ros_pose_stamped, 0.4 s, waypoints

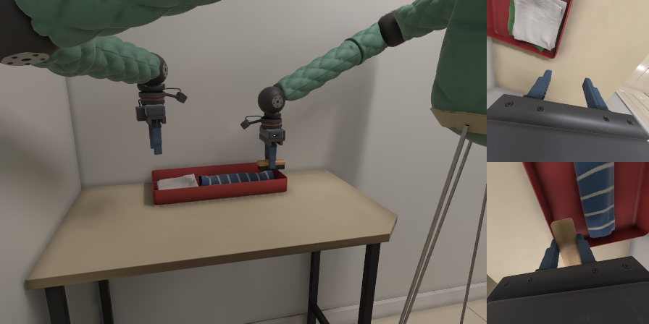R 721 -79 96, 0 0 -100, 89 -46 0, 33. L 807 286 194, 1 0 -100, -95 31 -1, 61. Base. Camera -55 697 417, 73 -62 -28, -65 -76 0
right_pose: {position: {x: 0.7213, y: -0.0789, z: 0.0964}, orientation: {x: -0.853, y: -0.521, z: 0.000, w: 0.001}}
right_gripper: {position: 0.0332}
left_pose: {position: {x: 0.8067, y: 0.2857, z: 0.1941}, orientation: {x: -0.588, y: 0.809, z: -0.002, w: 0.003}}
left_gripper: {position: 0.0606}
base: {forward: 0.0000, left: 0.0000, turn_left: 0.000}

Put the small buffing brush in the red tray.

right_pose: {position: {x: 0.7433, y: -0.0491, z: 0.0818}, orientation: {x: -0.848, y: -0.530, z: -0.001, w: -0.001}}
right_gripper: {position: 0.0285}
left_pose: {position: {x: 0.8066, y: 0.2853, z: 0.1942}, orientation: {x: -0.588, y: 0.809, z: -0.002, w: 0.003}}
